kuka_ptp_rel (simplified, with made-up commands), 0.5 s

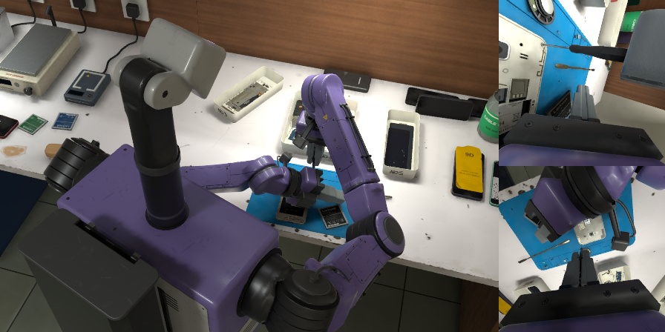R joints 62 7 125 78 -3 144 165, 536 -6 95, 0 0 -100, -23 97 0, 7. L joints 27 21 124 106 8 50 87, 511 -94 33, 57 -67 -47, 23 -42 88, 0. Torso joints 613. Base. Camera -346 -445 1165, 54 39 -75, 58 -81 0

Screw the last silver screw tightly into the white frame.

R: PTP_REL {A1 4.52, A2 2.04, A3 -5.00, A4 -0.69, A5 10.40, A6 -5.47, A7 -26.94}
R: GRIP(0.0)
L: PTP_REL {A1 0.27, A2 -0.28, A3 -0.03, A4 -0.50, A5 0.18, A6 -0.14, A7 -0.09}
